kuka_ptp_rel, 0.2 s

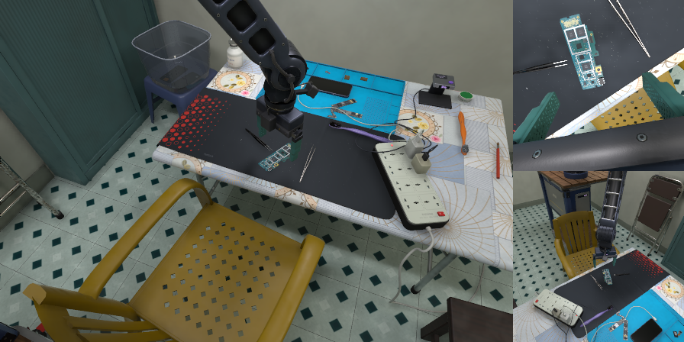R joints 1 72 -26 85 48 35 -25, 885 -333 90, 0 1 -100, -46 -89 -1, 104. Camera 344 -498 666, 59 24 -77, 37 -93 -1

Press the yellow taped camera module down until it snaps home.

PTP_REL {A1 -0.28, A2 -0.76, A3 -0.21, A4 0.35, A5 -1.13, A6 0.29, A7 1.03}
GRIP(109.9)
